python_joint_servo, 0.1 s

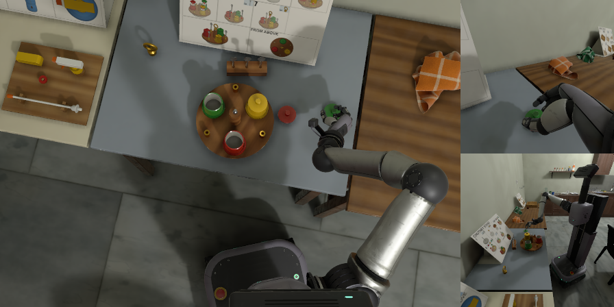R joints 124 43 17 117 29 65 17, 538 -286 62, 71 12 -69, 17 -99 0, 15, tips 13 20 105, 13 59 105, 5 36 62, -8 34 56. Torso joints 695. Base. Camera 210 71 1411, 19 -4 -98, -21 -98 0
arm.servo_j([2.168, 0.758, 0.305, 2.042, 0.500, 1.141, 0.293])
arm.gripper.move(0.015)
arm.move_thumb(0.013, 0.020, 0.105)
arm.move_index(0.013, 0.059, 0.105)
arm.move_middle(0.005, 0.036, 0.062)
arm.move_ring(-0.008, 0.034, 0.056)
torso.move(0.695)
base.move(0.000, 0.000, 0.000)

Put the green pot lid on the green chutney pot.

arm.servo_j([2.133, 0.786, 0.279, 2.014, 0.457, 1.132, 0.323])
arm.move_thumb(0.014, 0.020, 0.105)
arm.move_index(0.012, 0.059, 0.105)
